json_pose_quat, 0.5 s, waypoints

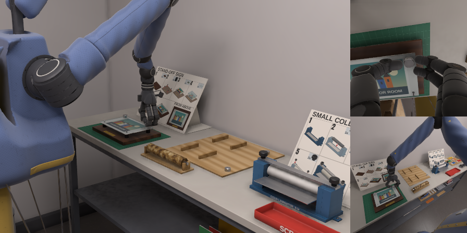R 714 89 61, 0 0 -100, -25 -97 0, 25, tips 0 -25 159, 15 22 160, -15 23 160. Camera -678 -1639 766, 64 71 -29, 74 -67 1
{"arm": {"position": [0.714, 0.089, 0.061], "rotation": [0.001, 0.992, -0.127, 0.000], "gripper": 0.025, "thumb": [0.000, -0.025, 0.159], "index": [0.015, 0.022, 0.160], "middle": [-0.015, 0.023, 0.160]}}

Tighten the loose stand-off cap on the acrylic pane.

{"arm": {"position": [0.712, 0.087, 0.062], "rotation": [-0.002, 0.923, 0.384, 0.000], "thumb": [0.000, -0.024, 0.159]}}
